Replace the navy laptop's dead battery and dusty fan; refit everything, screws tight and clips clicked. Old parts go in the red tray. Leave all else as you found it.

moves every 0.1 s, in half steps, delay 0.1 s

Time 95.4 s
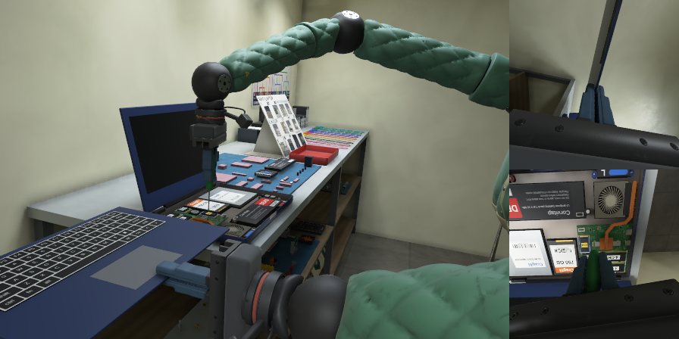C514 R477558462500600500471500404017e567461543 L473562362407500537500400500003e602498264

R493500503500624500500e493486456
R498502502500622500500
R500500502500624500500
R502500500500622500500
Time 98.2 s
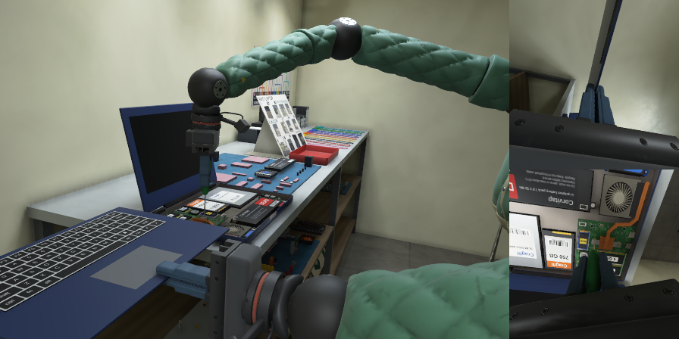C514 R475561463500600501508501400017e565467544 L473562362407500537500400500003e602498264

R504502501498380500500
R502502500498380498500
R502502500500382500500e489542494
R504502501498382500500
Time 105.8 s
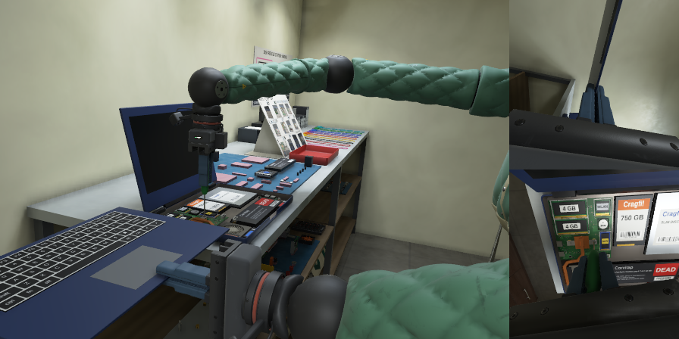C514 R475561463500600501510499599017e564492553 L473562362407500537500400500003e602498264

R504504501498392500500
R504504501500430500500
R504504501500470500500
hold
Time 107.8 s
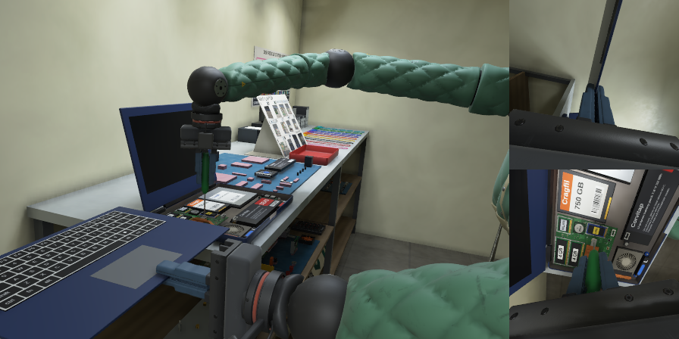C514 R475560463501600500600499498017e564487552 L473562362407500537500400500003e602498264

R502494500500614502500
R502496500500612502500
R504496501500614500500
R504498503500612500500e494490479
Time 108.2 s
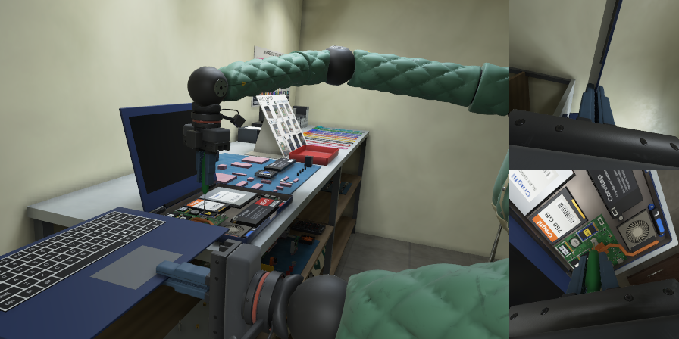C514 R475560463500600500567500426017e564485552 L473562362407500537500400500003e602498264

R502496500500612500500
R502494500500614500500
R504496501500616500500
R504496503500618500500
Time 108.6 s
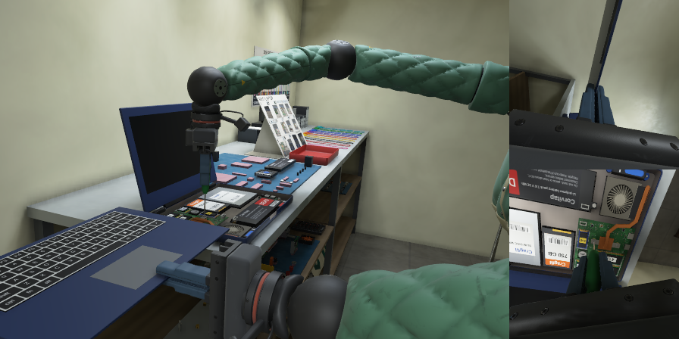C514 R475560463500600500492500400017e564481550 L473562362407500537500400500003e602498264

R504496503500620500500
R502496500500616500500
R504496501500618500500
R504498501500616500500e494486475
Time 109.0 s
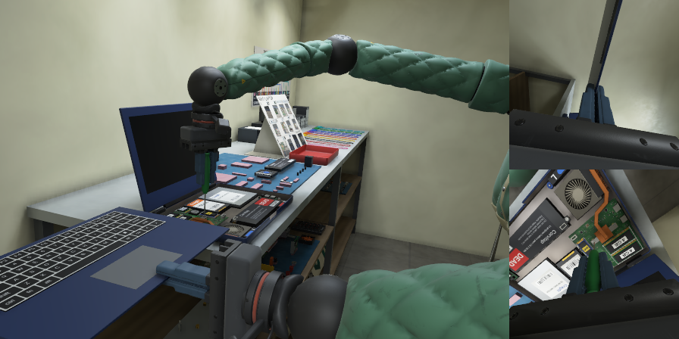C514 R475560463500600500420500440017e565477549 L473562362407500537500400500003e602498264

R504496501500618500500
R502496502502620500500
R502496502500612500500
R502500502500574500500
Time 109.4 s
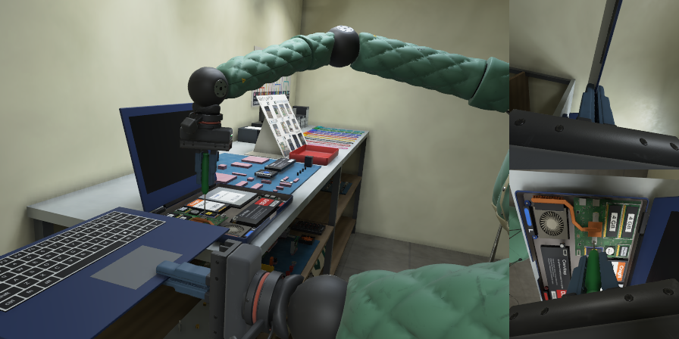C514 R475560463500600500402500520017e565472547 L473562362407500537500400500003e602498264

R504506501500526500500
R504504501500464500500
R504502501500414500500
R504504501498388500500
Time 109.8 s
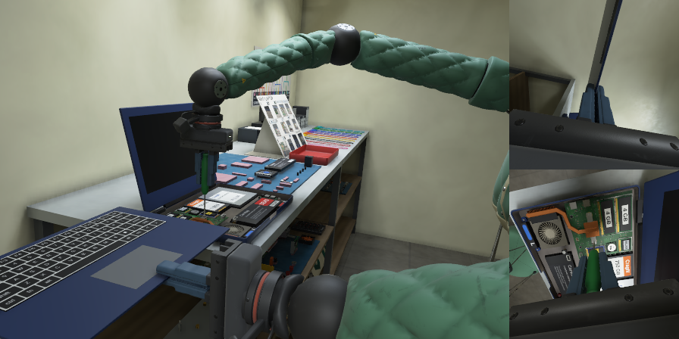C514 R475561463500600501403500525017e565471546 L473562362407500537500400500003e602498264

R504504501498378500500
R502504500498378500500
R502504500498380500500
R504504501498380500500e489536492
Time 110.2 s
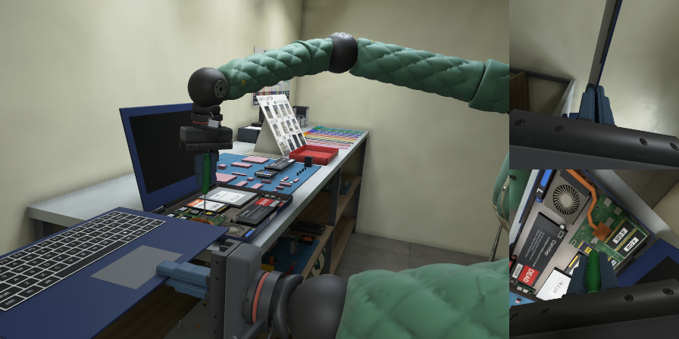C514 R475561463500600501417500444017e565476548 L473562362407500537500400500003e602498264

R504504501498380500500
R504504501498380500500
R504504501498382500500
R504504501498382500500e490566498
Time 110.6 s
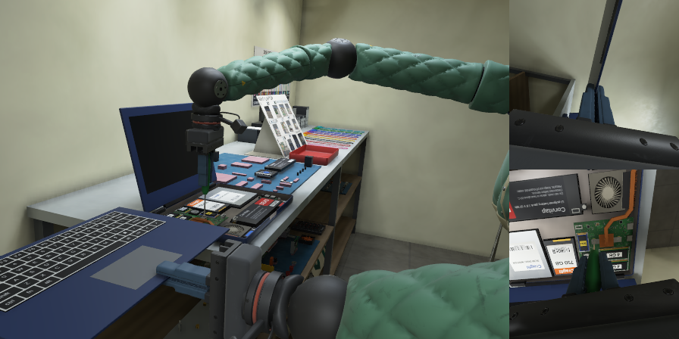C514 R475560463500600500486500401017e564480550 L473562362407500537500400500003e602498264

R504504501498386500500
R502504500498384500500
R502504500498384500500
R504504501500386500500
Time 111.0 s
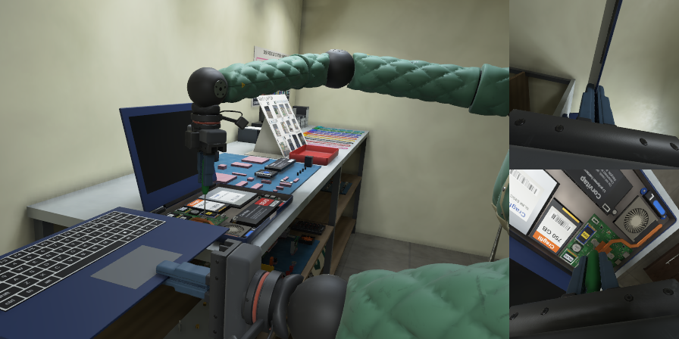C514 R475560463501600500563500422017e564488552 L473562362407500537500400500003e602498264

R504504501498386500500
R504504501498384500500
R504504501498386500500
R504504501498386500500
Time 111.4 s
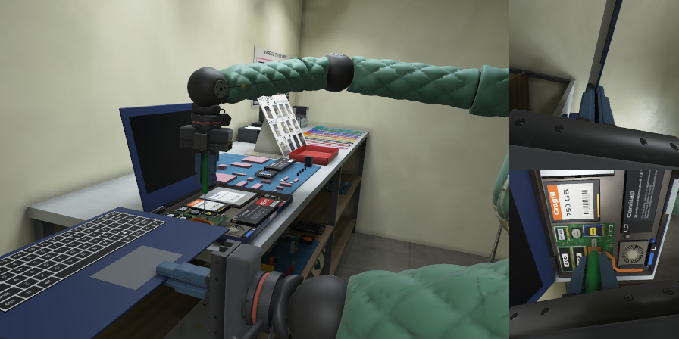C514 R475560463500600501600500492017e564490552 L473562362407500537500400500003e602498264

R504504501498386500500
R504504501498384500500
R504504501498386500500
R502504500498386498500
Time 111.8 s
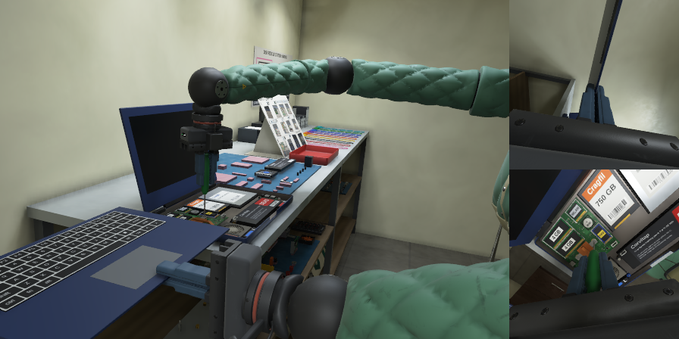C514 R475560463500600501576500565017e564493553 L473562362407500537500400500003e602498264

R502504500500384500500
R504504501500384500500
R504504501498386500500
R504504503498384500500
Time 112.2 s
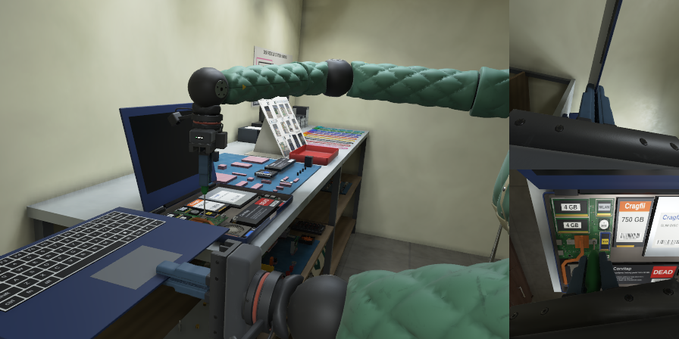C514 R475560463500600501515499599017e564494553 L473562362407500537500400500003e602498264

R504504503498388500500e496514489
R504504501498418500500
R502504500500460500500
hold
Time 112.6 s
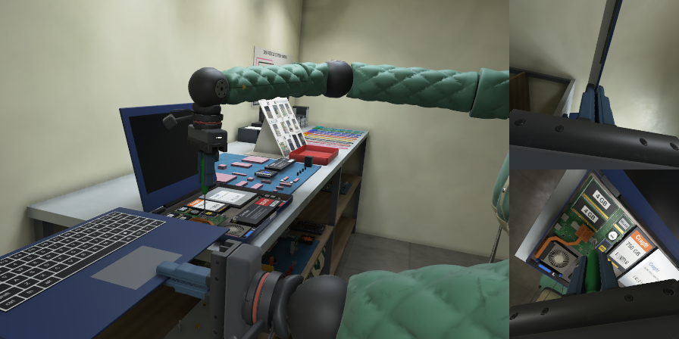C514 R475560463500600500443500582017e564495553 L473562362407500537500400500003e602499264

hold
R504498501498498500500
R504494501498506500500
R504492501498544500500
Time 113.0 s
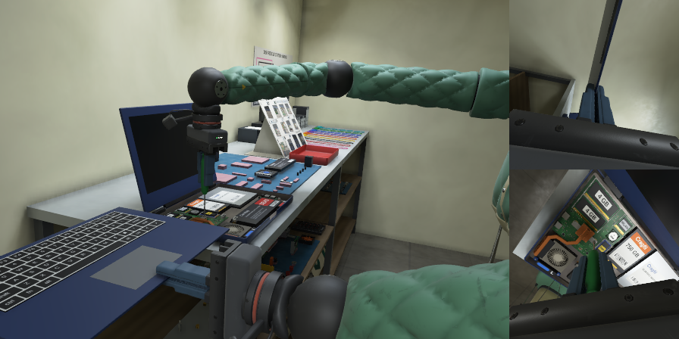C514 R475560463500600500442500581017e564495553 L473562362407500537500400500003e602499264

R504492501500584500500
R504494501500606500500
R502496500500612500500
R502496502500614502500
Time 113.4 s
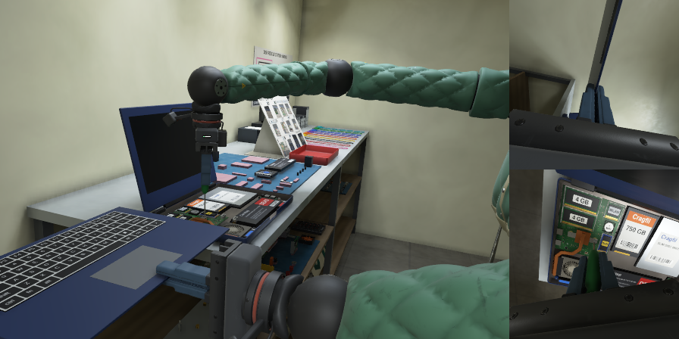C514 R475560462500600500497500600017e564494553 L473562362407500537500400500003e603499264

R502496502500616502500
R504496503500612500500
R504498501500612500500
R502496500500612500500e493494481
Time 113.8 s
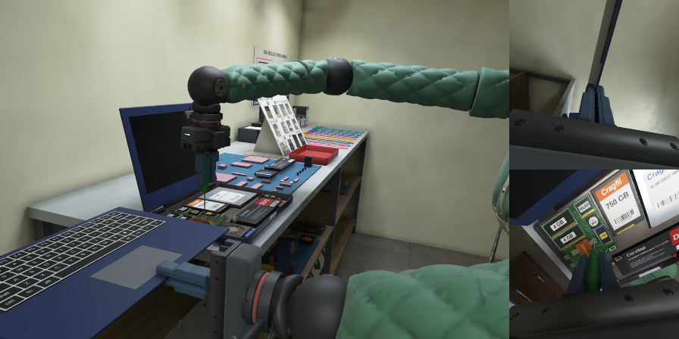C514 R475560463500600500570500571017e564493553 L473562362407500537500400500003e603499264

R502496500500614500500
R502494502500610500500
R504498503500612502500
R504496503500614502500
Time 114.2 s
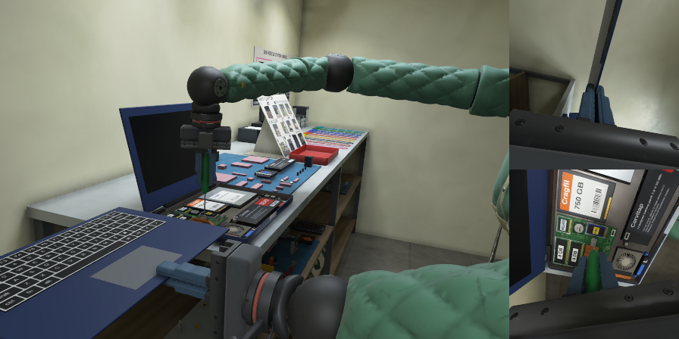C514 R475560463501600500600500498017e564491552 L473562362407500537500400500003e602498264

R504496501500612500500
R502496500500612500500
R502496500500612500500
R504496501500612500500
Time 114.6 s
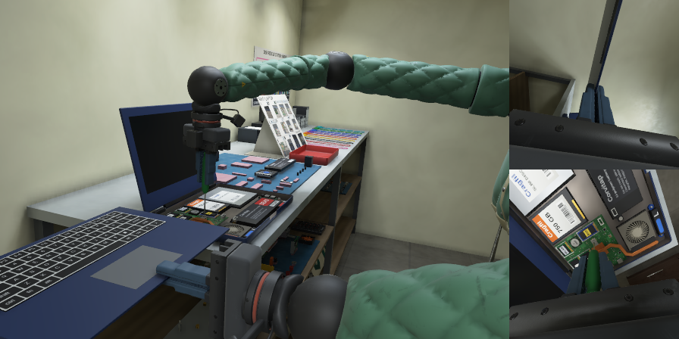C514 R475560463500600500568500427017e564489552 L473562362407500537500400500003e602498264

R504496503500614500500
R504496503500612500500e493492481
R502496500500614500500
R502496500500612500500
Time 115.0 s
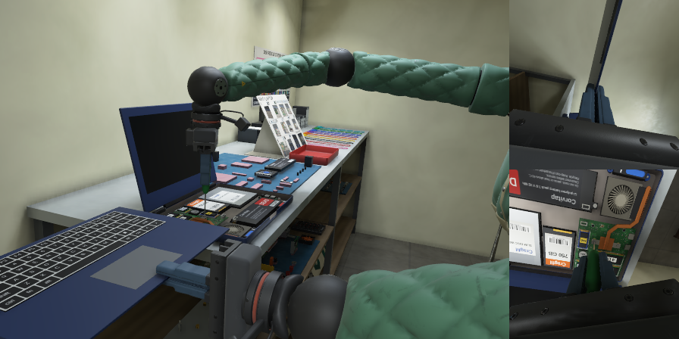C514 R475560463500600500494500400017e564486552 L473562362407500537500400500003e602498264

R504498501500614500500
R504496501500614500500
R504496501500614500500
R502496502500612500500
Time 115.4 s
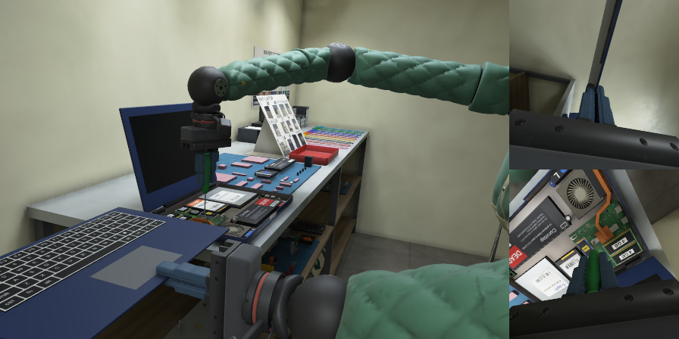C514 R475560463500600500423500436017e564483551 L473562362407500537500400500003e602498264

R502496500500612500500
R504496501500614500500
R504496501500614500500e494482475
R504498503500594500500
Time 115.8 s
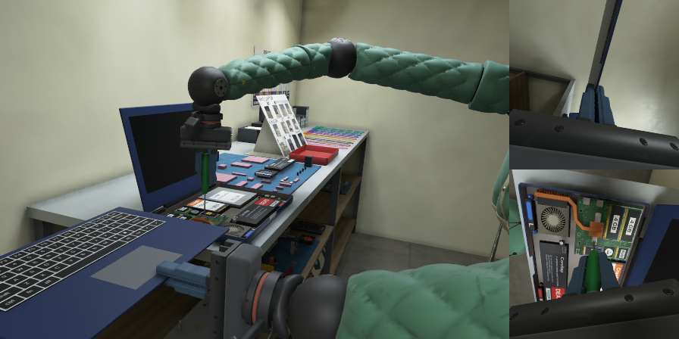C514 R475560463500600500401500512017e565480550 L473562362407500537500400500003e602498264

R504502501500548500500
R504506501500488500500
R502502500500430500500
R502502500500396500500
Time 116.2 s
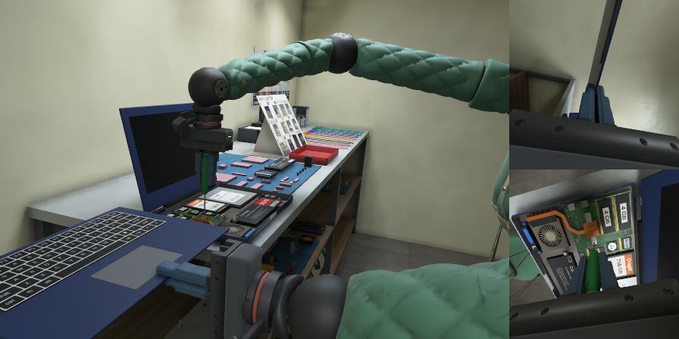C514 R475560463500600500405500532017e565476549 L473562362407500537500400500003e602498264

R502502500498384500500
R504502501498386500500
R504502501498384500500e492554499
R502502500498386500500e490570498
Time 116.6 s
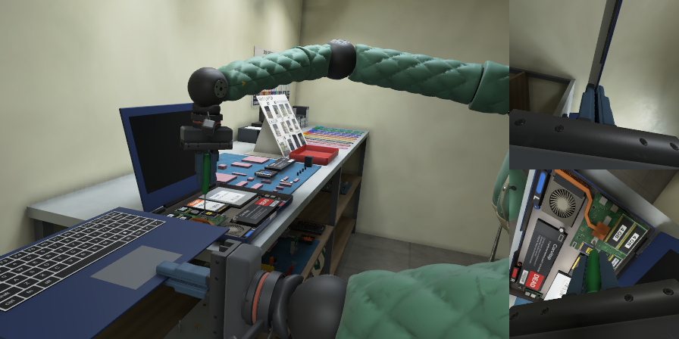C514 R475560463500600500411500454017e564481550 L473562362407500537500400500003e602498264

R502502500498384500500
R502502500498384500500
R504502501500386500500
R504502501498386500500
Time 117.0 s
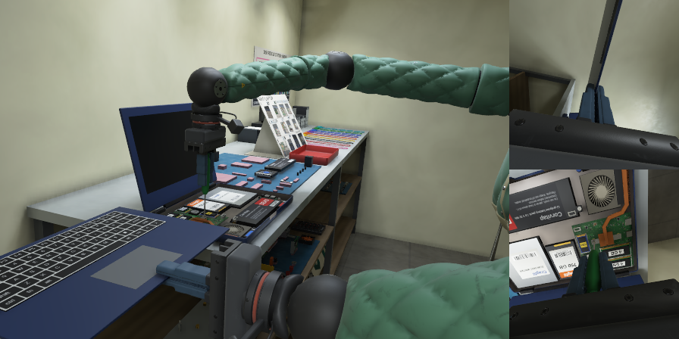C514 R475560463500600500473500404017e564489552 L473562362407500537500400500003e602498264

R504502501498388500500
R504502501498388500500
R502502500498384500500
R502502500498386500500
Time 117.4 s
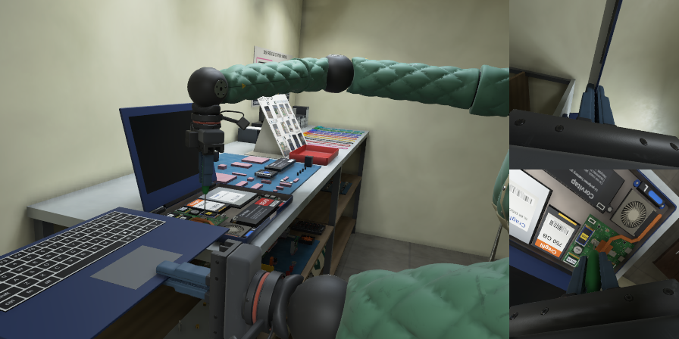C514 R475560463500600501550501414017e564491552 L473562362407500537500400500003e602498264

R502502500498384500500
R504502501498386502500
R504502501498386500500
R504504501498388500500
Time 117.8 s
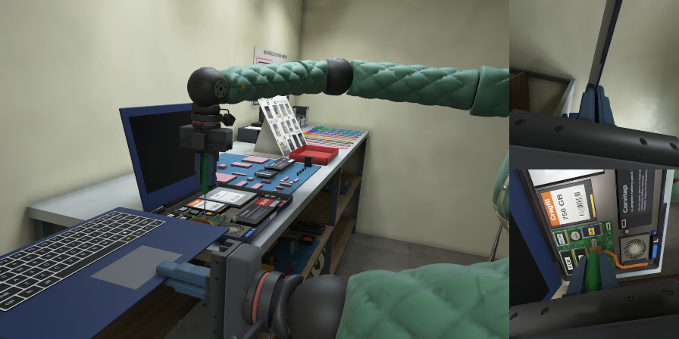C514 R475560463500600501597500477017e564493552 L473562362407500537500400500003e602498264

R502504500498386500500
R502504500498386500500
R502504500498388500500
R504504501498386500500
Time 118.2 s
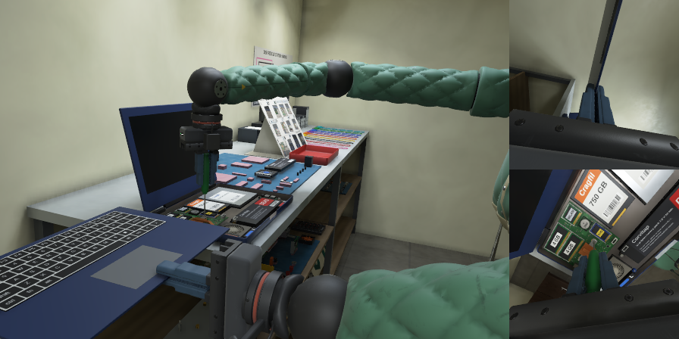C514 R475560463500600501584499554017e564495553 L473562362407500537500400500003e602498264

R504504501498386500500
R504504501498386500500
R504504501498388500500
R504504501498386500500
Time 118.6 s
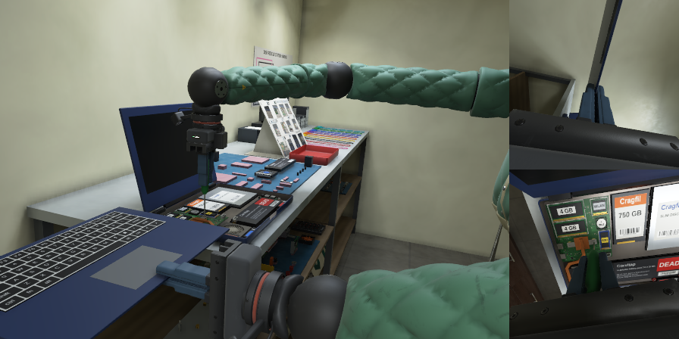C514 R475560463500600501528499596017e564496553 L473562362407500537500400500003e602498264

R504504501498386500500
R502504500498394500500
R502504500498432500500
R504504501498470500500
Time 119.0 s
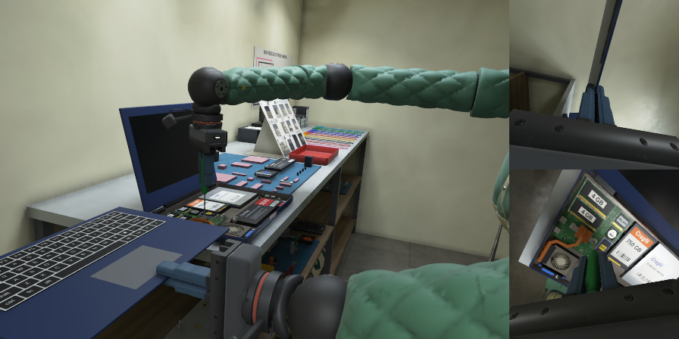C514 R475560463500600500446500584017e564497553 L473562362407500537500400500003e602498264

hold
hold
R504498501
R502492500500508500500
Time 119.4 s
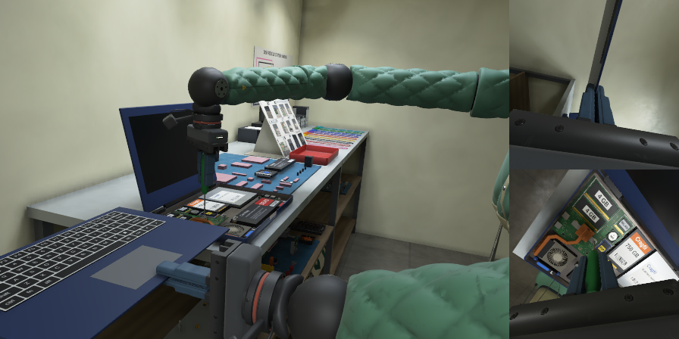C514 R475560463500600500441500581017e564498553 L473562362407500537500400500003e602498264

R502492500500544500500e496496485
R504492501500586500500
R504494501500608500500
R504492501500612500500
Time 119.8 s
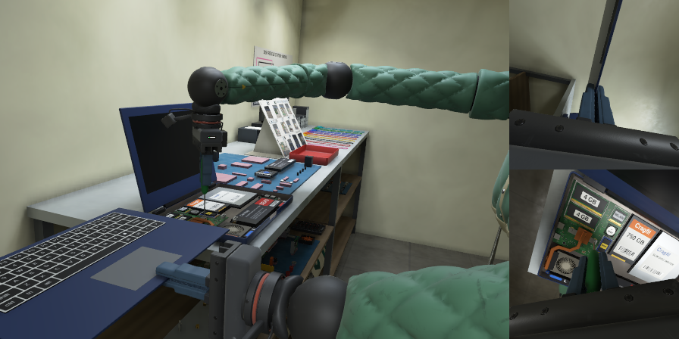C514 R475560463500600500478500598017e564496553 L473562362407500537500400500003e603499264

R504496503500614500500
R502498502500614500500
R502498502500614502500
R502496500500612502500
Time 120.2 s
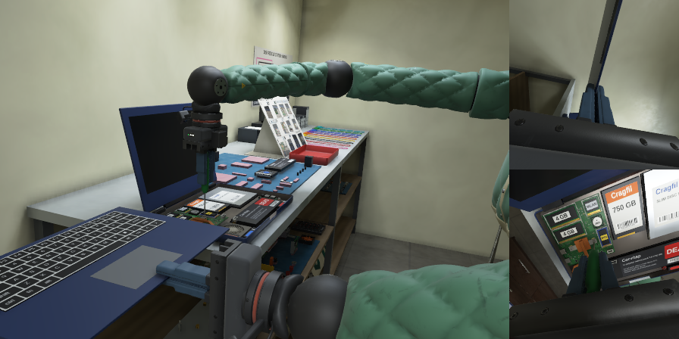C514 R475560463501600500555500583017e564495553 L473562362407500537500400500003e603499264

R504496501500612500500
R504496501500612500500
R502498500500612500500
R502496502500612502500
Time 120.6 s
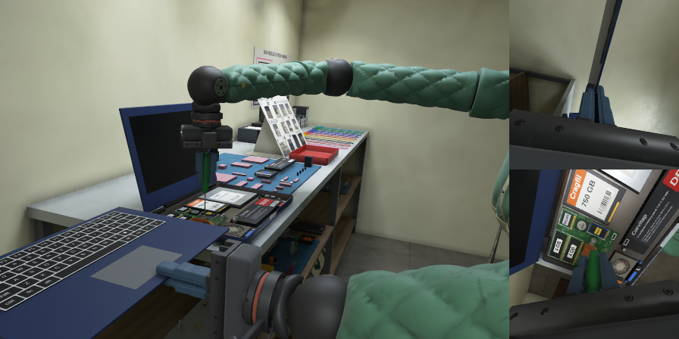C514 R475560463500600500598500517017e564494553 L473562362407500537500400500003e603499264

R504498501500610500500
R504496501500612500500
R502496500500614500500e493492481
R502494502500614502500
